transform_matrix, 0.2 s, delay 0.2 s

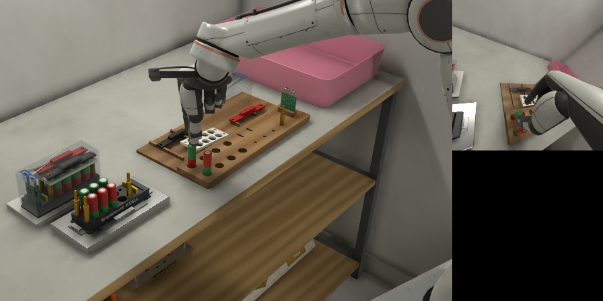R 689 180 891, 4 -1 -100, 93 -36 4, 18, tips 22 39 177, 22 94 179, 9 62 105, -14 57 94, -30 56 85. Camera -342 787 1604, 70 -47 -54, -54 -84 4
matrix: 0.356 0.934 0.038 0.689 0.934 -0.356 -0.010 0.180 0.004 0.039 -0.999 0.891; gripper: 0.018; thumb: 0.022 0.039 0.177; index: 0.022 0.094 0.179; middle: 0.009 0.062 0.105; ring: -0.014 0.057 0.094; little: -0.030 0.056 0.085

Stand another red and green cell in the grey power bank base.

matrix: 0.359 0.932 0.043 0.689 0.933 -0.359 -0.013 0.180 0.003 0.045 -0.999 0.884; gripper: 0.017; little: -0.030 0.055 0.084
